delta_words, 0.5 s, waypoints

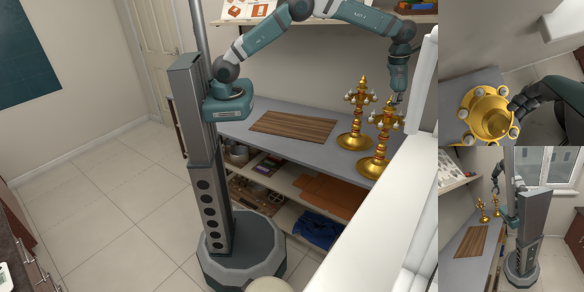R 613 480 974, 18 80 58, -23 60 -77, 67, tips 15 6 124, 21 88 126, 4 88 125. Base. Camera 865, -8 53 84, 99 15 0

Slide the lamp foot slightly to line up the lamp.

R left 49 up 26 away 16 tipnear 1 ccw 11 tipright 4 close 13t500508500i500494500m500493500 B500500500
